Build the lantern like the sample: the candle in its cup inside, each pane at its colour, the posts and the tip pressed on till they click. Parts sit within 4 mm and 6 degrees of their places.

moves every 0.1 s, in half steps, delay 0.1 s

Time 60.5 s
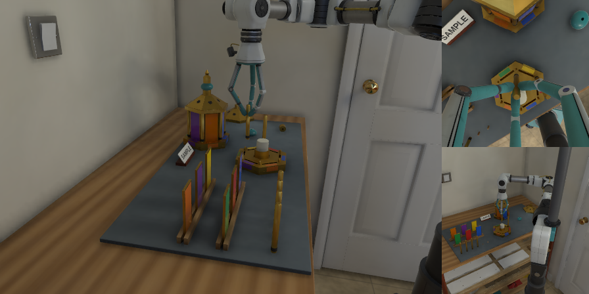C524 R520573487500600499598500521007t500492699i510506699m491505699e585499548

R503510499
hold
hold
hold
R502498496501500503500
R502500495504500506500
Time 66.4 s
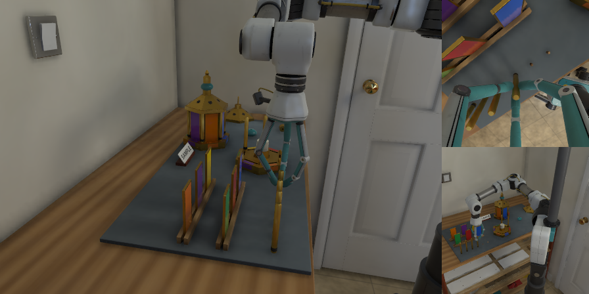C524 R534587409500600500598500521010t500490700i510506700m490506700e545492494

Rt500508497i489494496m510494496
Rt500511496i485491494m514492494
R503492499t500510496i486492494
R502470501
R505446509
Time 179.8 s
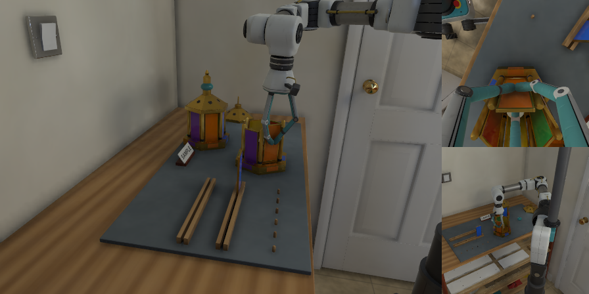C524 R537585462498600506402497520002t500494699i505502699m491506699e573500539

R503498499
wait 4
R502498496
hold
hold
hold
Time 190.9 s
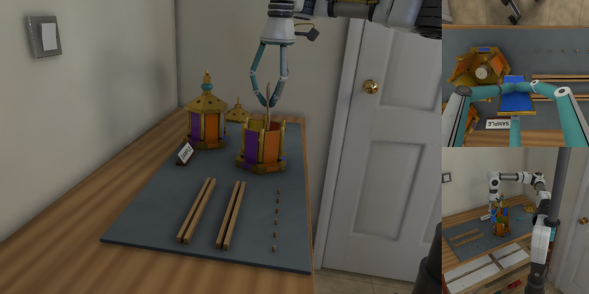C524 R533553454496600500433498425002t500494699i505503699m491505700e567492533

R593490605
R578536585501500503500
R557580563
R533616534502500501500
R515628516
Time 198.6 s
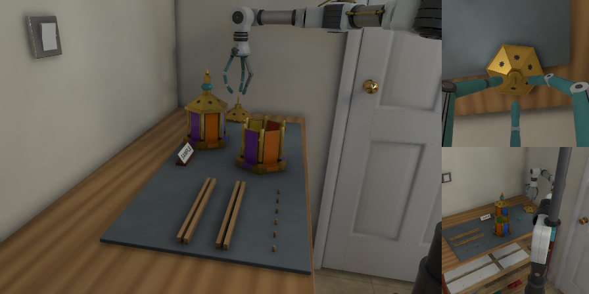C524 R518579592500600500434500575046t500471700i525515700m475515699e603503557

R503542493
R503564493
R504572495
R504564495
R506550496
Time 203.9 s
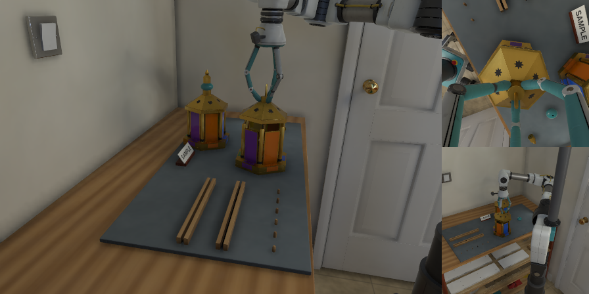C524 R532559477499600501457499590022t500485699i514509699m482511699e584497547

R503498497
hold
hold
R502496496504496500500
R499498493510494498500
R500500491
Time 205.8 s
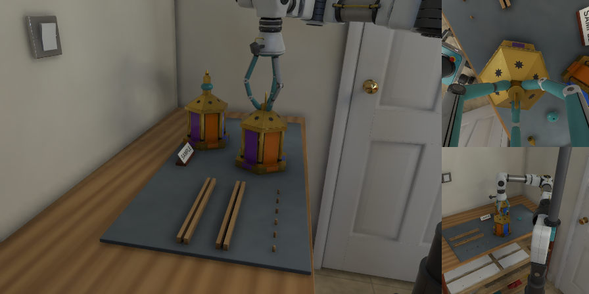C524 R532563475501600505455496589025t500484699i515510699m481512700e581497545

Rt500498500i502501500m498501500
Rt500489500i508504500m493504499
Rt500481500i515507500m489506500
Rt500484500i514507500m489506500
Rt500493500i507503500m494503500
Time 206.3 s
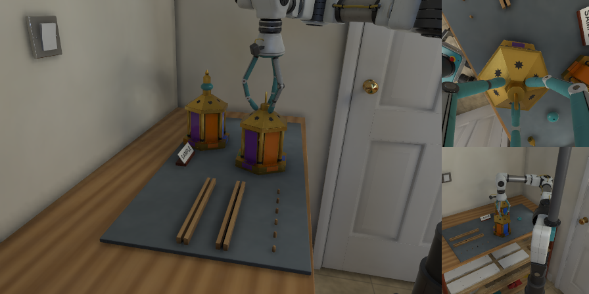C524 R532564476501600505455496589047t500471699i524515699m473516699e581497545

Rm499500500
hold
R503484499
R503460499500502500500
R509446519
R523446552499504502500
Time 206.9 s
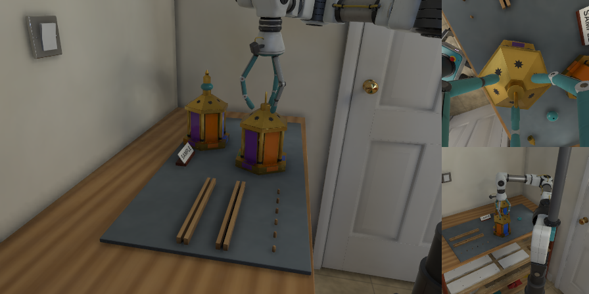C524 R531562476502600505455496589060t500463699i531518699m468518700e581497545

R534466590499506502500
R540488615497506501500e606528563
R537508628
R527518635498504499500
R513520637500506500500
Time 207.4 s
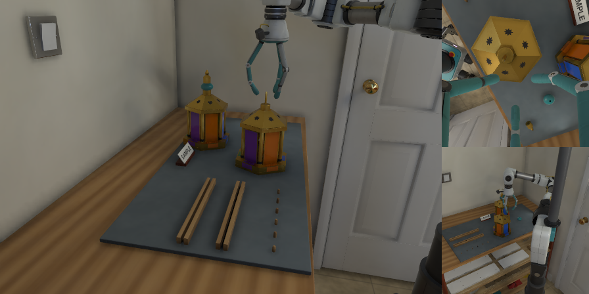C524 R537557492501600503458497591060t500463699i531518699m468518700e595500554

R499522638499506502500
R485522636499506502500
R471522634
R461532625499506502500
R457548615499506502500
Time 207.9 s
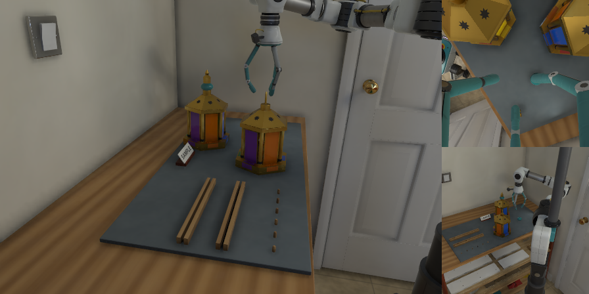C524 R536561520501600502461499592060t500463699i531518699m468518700e613502560

R464576589499506502500
R476602557499506502500
R489622530
R498630510499504502500
R501620503499504502500
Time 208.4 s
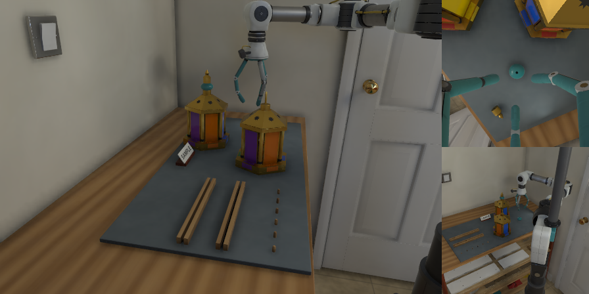C524 R529577537501600500465500594060t500463699i531518699m468518700e615501561

R503600499499504502500
R503570499
R503538499
Re507538499
Re509550500
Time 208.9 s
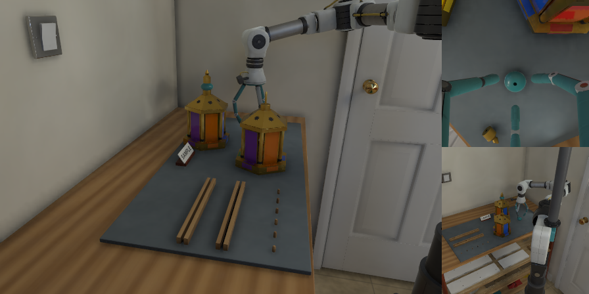C524 R529597537500600500467500594060t500463699i531518699m468518700e613501560

hold
hold
R503498497
hold
hold
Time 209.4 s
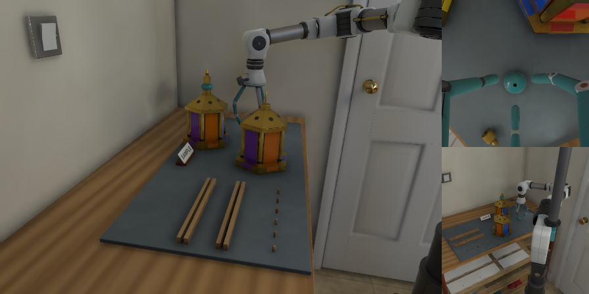C524 R529597537500600500467500594060t500463699i531518699m468518700e614507560

R503516497
R503532497
R503544497
R501540498
R503528499
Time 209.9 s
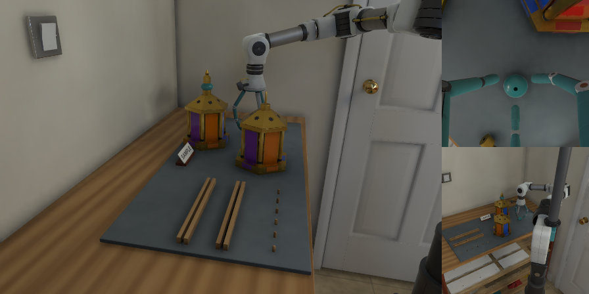C524 R529603537500600500467500594060t500463699i531518699m468518700e613507560

R503512499501502503500
hold
hold
R503498499500500500500
hold
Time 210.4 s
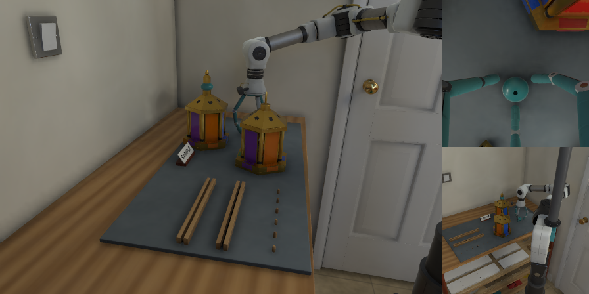C524 R529605537499600501467499595060t500463699i531518699m468518700e613507560

hold
hold
Rt500505500i496498500m504497500
hold
Rt500505500i496498500m505497500
Rt500505500i496498500m505498500
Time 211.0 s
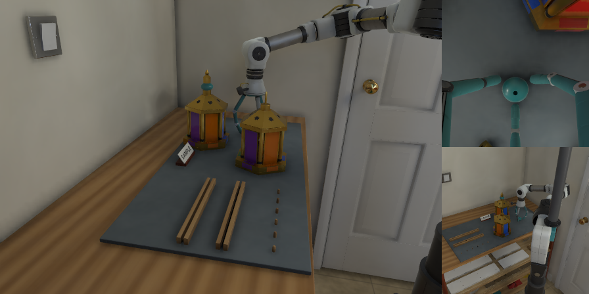C524 R529606537500600500467499594053t500468699i529517699m471516700e612507560

Rt500505500i496498500m505498500
Rt500505500i496498500m505497500
Rt500505500i496498500m504497500
Rt500499500i496498500m500499500
Rt500502500i498498500m504498499
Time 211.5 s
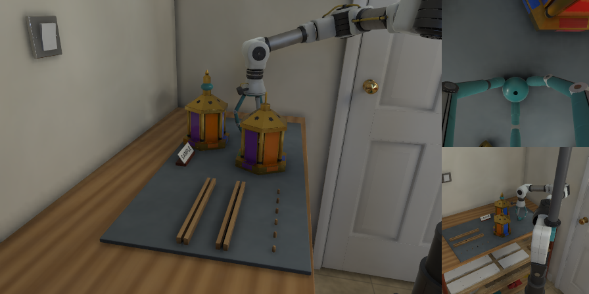C524 R529606537500600500467499594040t500474700i523514699m477513700e612507560

Rt500507498i493495498m509495497
Rt500510497i492495497m512494496
Ri491495497m510494497
R503482497t500507498i490495497m509493497
R503454497
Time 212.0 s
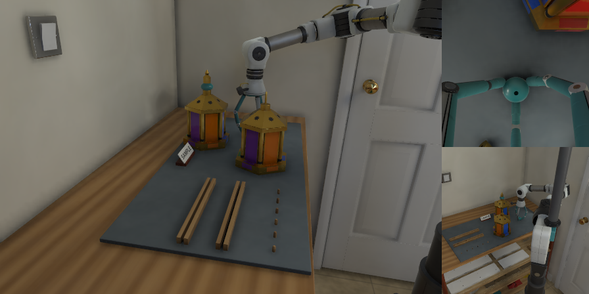C524 R529606537500600500467499594038t500476699i523513699m479513699e612507560

R503418497e514500504
R503384499e520504505
R503362499e512500503
R503350499t500508498i490494497m511493497e508500501
R504346495t500509498i488493496m513492496e494492499
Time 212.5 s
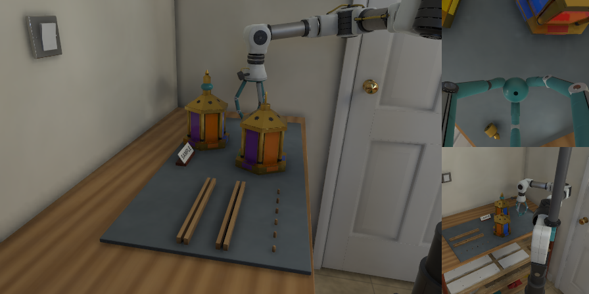C524 R529590537499600500467499595038t500475699i522513699m478513699e616507561

R502344490t500510498i487492496m514491496e484490497
R503352473e472488494
R505364445e462486492
R508388414e453484488
R509418383e447484485
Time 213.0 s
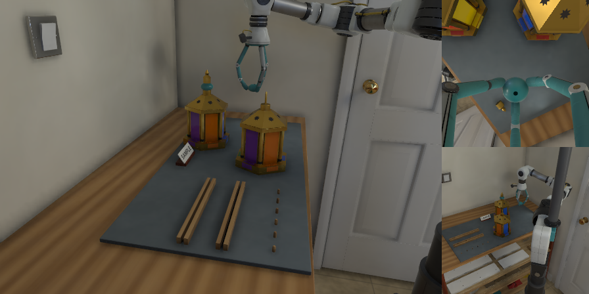C524 R529560534499600500467500595037t500475699i522513699m479512699e613505560

R511446364e439484479
R511464354
R512474347
R512478347
R512480347t500509498i489494497m512493497
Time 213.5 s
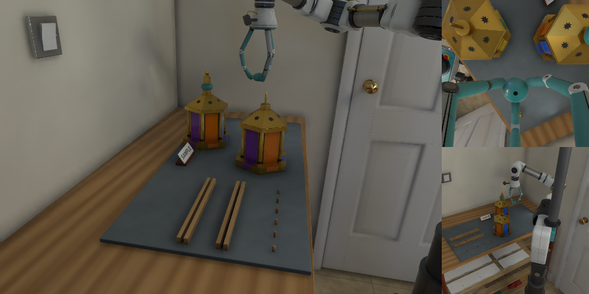C524 R530549508499600501467499594037t500475699i522513699m479512699e601501556

R511478349t500507499i492495498m509494498
R512488367m510494497
R511506397t500507498
R508516438
R507514470
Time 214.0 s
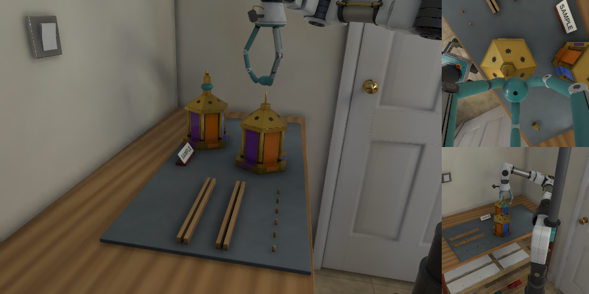C524 R532546480499600501467499594038t500475699i522513699m479513699e584497547

R505506489
hold
hold
hold
R503498499
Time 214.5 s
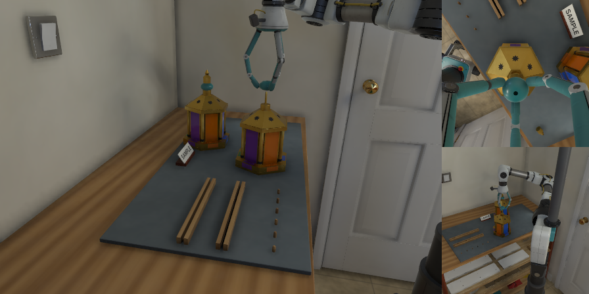C524 R532548476500600500467499594038t500475699i522513699m479513699e582496546

R503500499499500502500
R503502499
R503504499
R503508499
R503512497
R503510497
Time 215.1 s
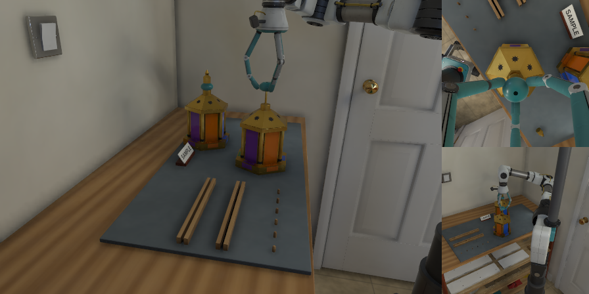C524 R532549476499600500467500594038t500475699i522513699m479513699e583497546

hold
hold
hold
hold
R503518499
R503536499i490495497m509493497
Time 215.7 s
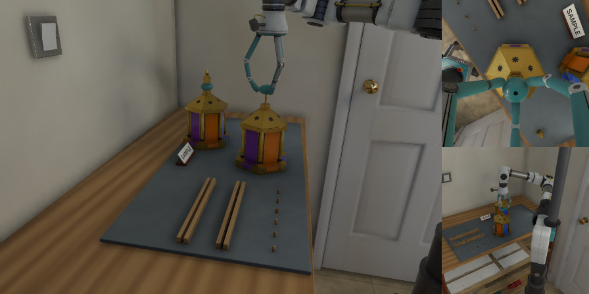C524 R532551476499600500467500595038t500475699i522513699m479513699e583497546

R504546500
R504538500
R504524500
hold
hold
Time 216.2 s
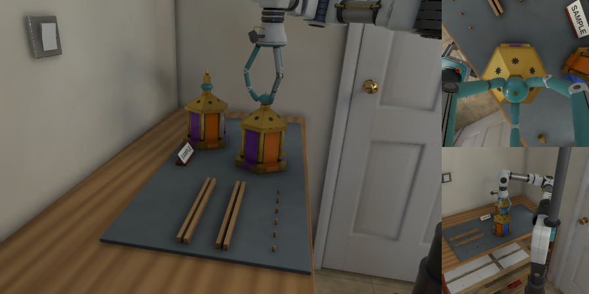C524 R532558476499600500467500595038t500475699i522513699m478512699e584498547

hold
R503496497t500505499i494496498m507496498
Rt500502500i498499500m503499500
R503494497t500499500i501500500m499500500
R503494499t500499500i501501500m499500500
R503492499t500498500i501501500m498500500
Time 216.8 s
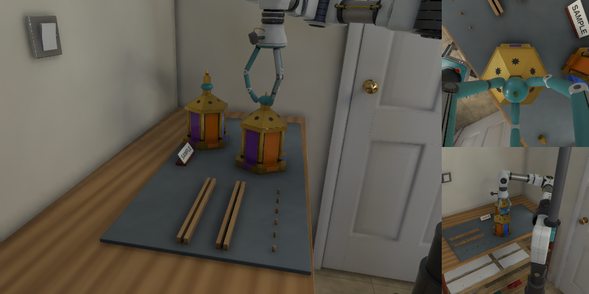C524 R532559476499600500467500595040t500474699i523514699m477513700e584498547

R503488499t500498500i502501500m498501500
R505468502t500495500i505502500m495503500
R512450512t500492500i507504500m493505500
R537452541500506500500
R560468571500510500500
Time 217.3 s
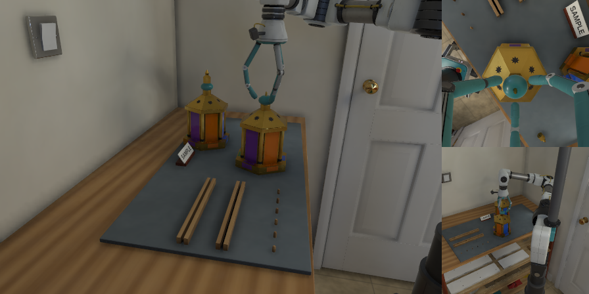C524 R532555477499600500467500594053t500467699i528517699m471516700e585498547

R578494599500514500500t500499500
R585512613500514500500i501500500
R583526618501514498500
R577530620501514498500
R569530625501514498500e651526535
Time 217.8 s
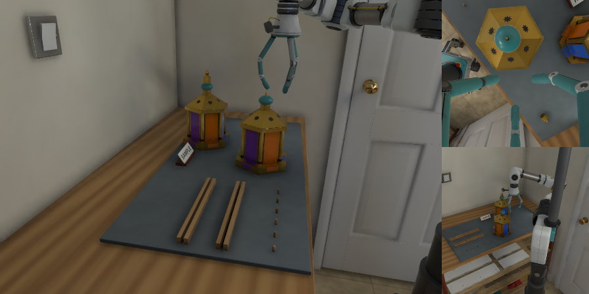C524 R546554495499600500475500597060t500464699i531518699m469518700e606501558

R561530628500516500500e649516525
R550530632500514500500
R542530635500514500500
R532530637501514498500
R525532640503514499500e589510498
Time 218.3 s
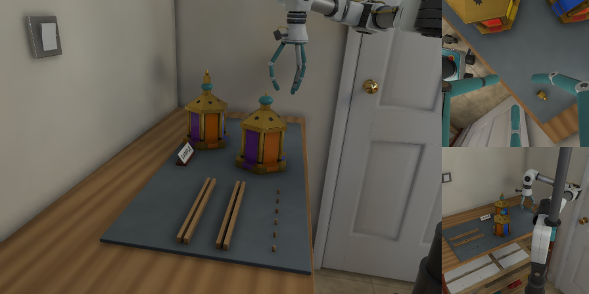C524 R557560521499600499485501599060t500464699i531518699m469518700e635504563

R517542637503516499500e563512496
R513558627502516501500e551514494
R508586598500516500500
R505610568502516501500
R503628537502514501500e506528496
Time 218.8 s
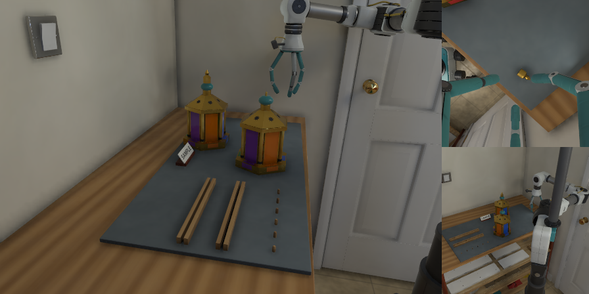C524 R561571548500600499496501600060t500464699i531518699m469518700e649505563

R502632516502514501500e499532497
R501616503502512501500e490532498
R501592498e487524499
R500556496502506501500e487520499
Re494512499
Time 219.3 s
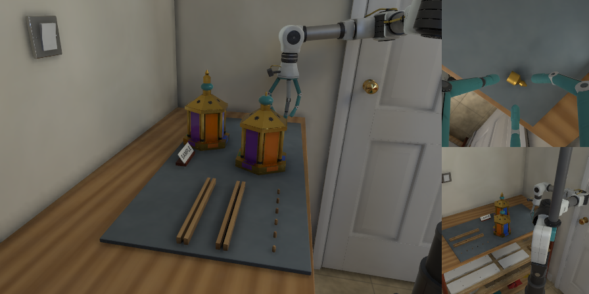C524 R561595553500600500505500600060t500464699i531518699m469518700e650510562

hold
hold
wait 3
R497498497
hold
hold
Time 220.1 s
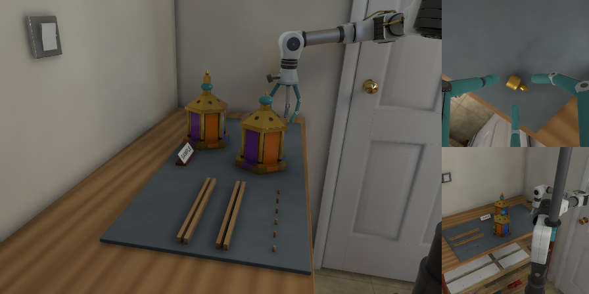C524 R561599553500600500506500600060t500464699i531518699m469518700e650511562

hold
hold
R502510496498498499500t500502500i498499500m503498499
R502522496t500505500i496498500m505497499
R502532496m504497500
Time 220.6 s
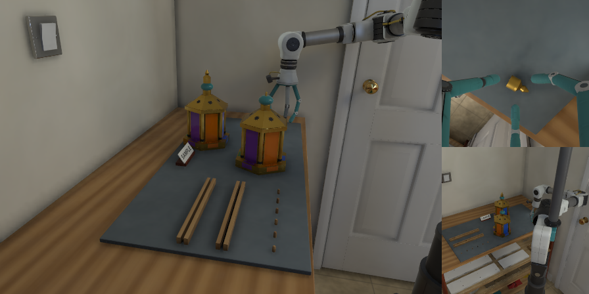C524 R561600553500600500506500600057t500465699i530518699m470517699e649511562

R502532496t500504500i496498500m503498500
R501522498t500503499i496497499m504498499
Rt500508498i491494498m509495498
R501502498t500501500i499500500m501500500
Rt500498501i502502501m497502501
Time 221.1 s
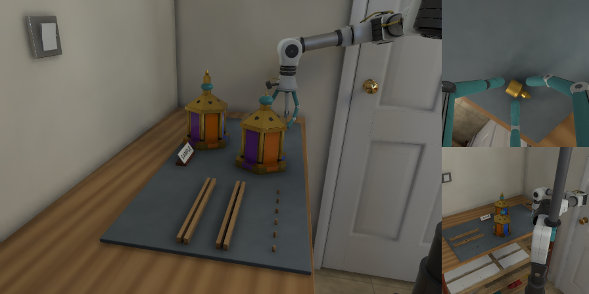C524 R561605553500600499505501600037t500475698i522512698m479512698e648512562

hold
Rm498501501
Rt500504500i497498500m503498500
Rm504498500
Rt500504500i497498500m504498500
Rt500504500i497498500m504498500
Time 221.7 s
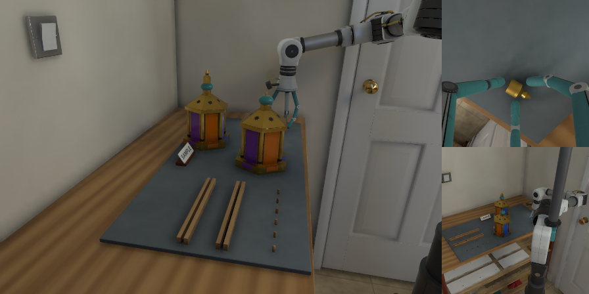C524 R561605553500600499505501600039t500475699i522513699m477513699e648512562

Rt500504500i497498500m504498500
Rt500504500i497498500m504498500
Rt500504500i497498500m504498500
Rt500504500i497498500m504498500
Rt500504500i497498500m504497500
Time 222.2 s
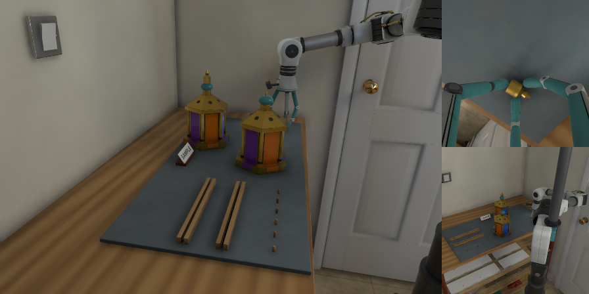C524 R561605553500600499505501600027t500481699i518510699m483510699e648512562

Rt500501500i500499500m501499500
Rt500504498i495497498m506496497
Rt500506497i492495497m509494496
R501496498500494500500t500506498
R501490498500484500500i492496498m507495498e500504500
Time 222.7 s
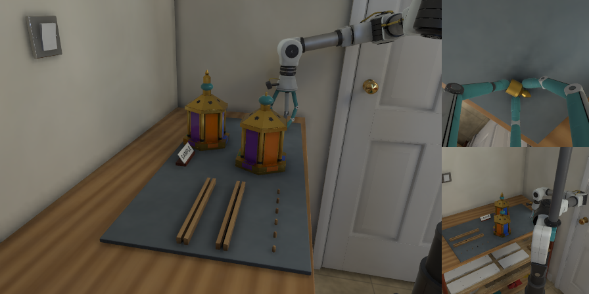C524 R561605553500600499505501600023t500483699i517509699m485509699e648512562

R503488499500466500500e496500500
R503490499500448500500e497496501
R504494500502434501500e497494501
R503496497502426501500t500503500i496498499m505497499
R503496497500422500500e493494501
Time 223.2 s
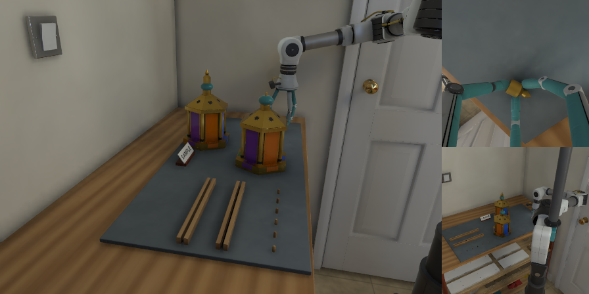C524 R561604553500600499481501598023t500483699i516509699m485509699e649511562

R503496499500420500500t500504499m505496498
R504498500500424500500e497494501
R504498500500428500500
R504500500500442500500t500505499i494496498m507496498e496502500
R503506499500460500500m508495497
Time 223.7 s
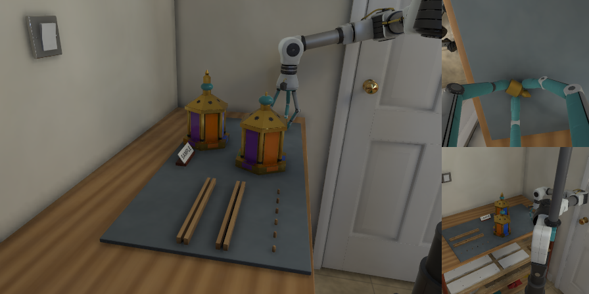C524 R562604553500600500434500575023t500483699i516510699m485509699e649509562

R503508499t500506498i493496497
hold
Ri493496498
hold
hold
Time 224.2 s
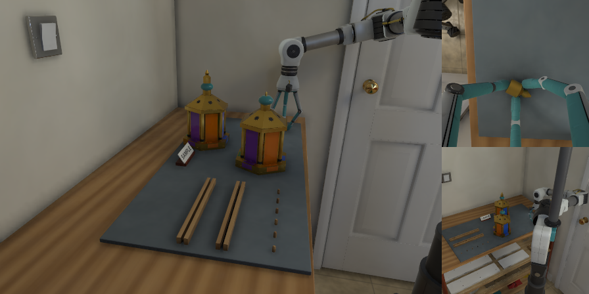C524 R562605553500600500421500562023t500483699i516509699m485509699e649509562

hold
Rt500504499i495497498m505496498
Rt500501500i498499500m502499500
R499496497t500499500i501500500m499500500
R499494497500498500500t500499500i501501500m499501500
Rt500498500i502501500m498501500
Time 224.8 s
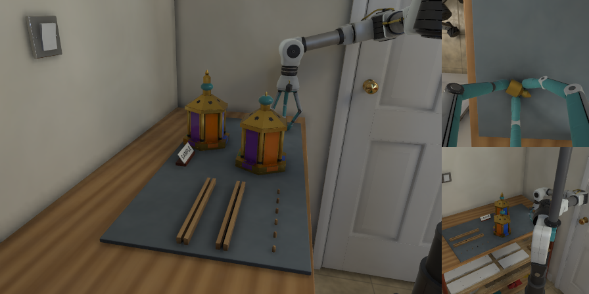C524 R562605553500600500422500562025t500482699i517510699m485510700e649509562

R501490498t500498500i502501500m498501500
R501476498499502497500t500494500i505503500m494503500
R501464498496506494500t500490500i509505500m490505500
R496460500489516482500t500491500i507504500
R490466502480528467500e423496505
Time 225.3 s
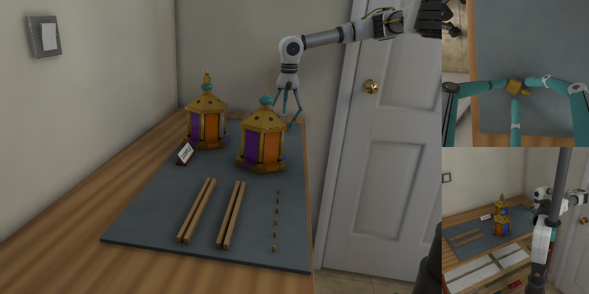C524 R562602553501600499422501562040t500474699i523513699m477514700e649508562

R483474503474536455500e389500503
R476478505472538450500e367502497
R472482503474538446500
R471482502477538444500
R471486500480536443500
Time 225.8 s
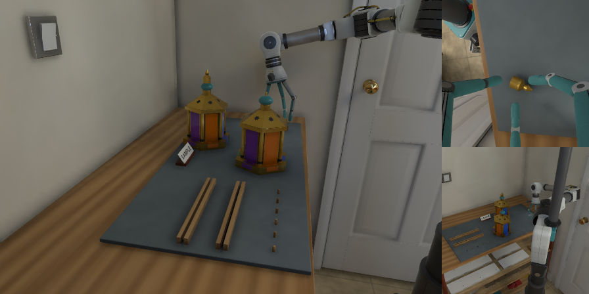C524 R561597553526594479442533575049t500469699i527516699m473516700e630507563

R471486500483534444500
R475488502488528453500e350480452
R481488503492520464500
R489492500496512479500
hold
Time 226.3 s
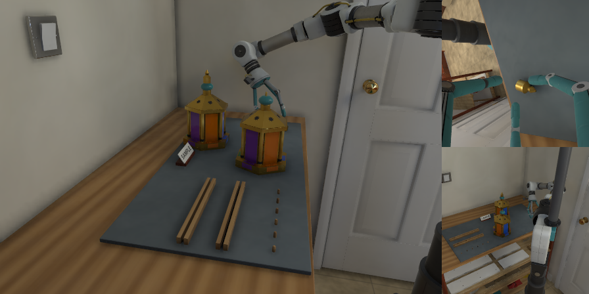C524 R557594553551576460476557578049t500469699i527516699m473516700e601504556

hold
hold
hold
Rt500502501i498499501m496502500
hold
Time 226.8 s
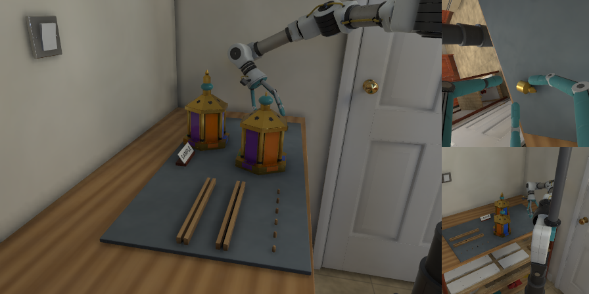C524 R556593553553574458481559579050t500469699i527516699m473516700e597504554

Ri498499501m496502500
Rt500502501i498499501m496502500
Ri498499501m496502500
Rt500502501i498499501m496502500
Rt500502501i498499501m497502500
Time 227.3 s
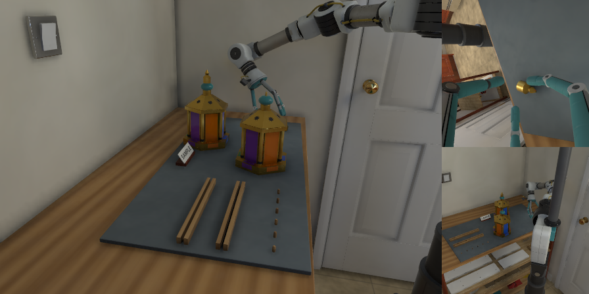C524 R556593553553574458480559579050t500472701i524514701m466519700e597504554

Rt500503500i497498500
Rt500504500i497498500
Rt500504500i496498500
Rt500504500i496498500
Rt500504500i496498500
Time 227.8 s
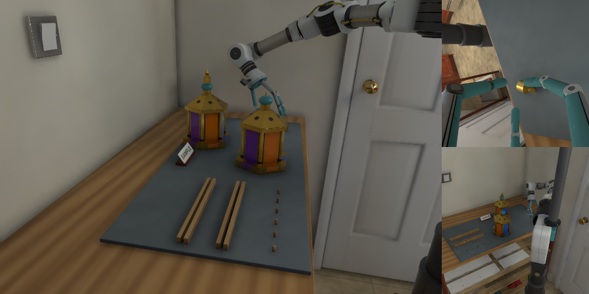C524 R556593553553574458480559579044t500478702i519511702m464521700e597504554

Rt500504499i496498499
Rt500504499i496497499
Rt500504499i496498499
R506496496t500503500i497498500
R509496495t500503500i497498500
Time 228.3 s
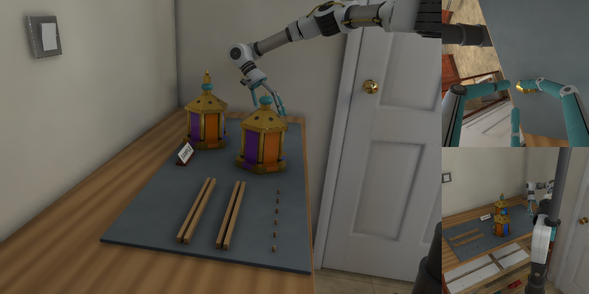C524 R556593553553574458480559579035t500485700i513508700m464521700e597504554

R511494496t500503500i497498500
Rt500504500i496498499
Rt500504499i496498499
Rt500504499i496498499
Rt500504499
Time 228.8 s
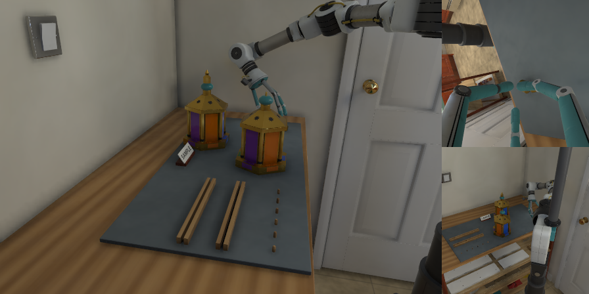C524 R557593553553574458480559579027t500490700i507504700m464521700e598504555

hold
R507502494t500501500
R513516491
R520532485
R523546482
R523550484
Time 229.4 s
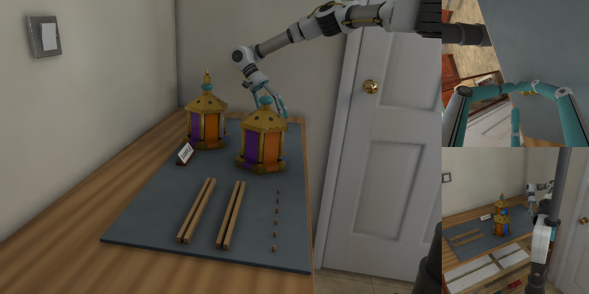C524 R558597551553574458480559579024t500493699i506504699m464521700e598504555

R518546489
R510536492500500500500
R506520496
R503508497
R505500498500500500500
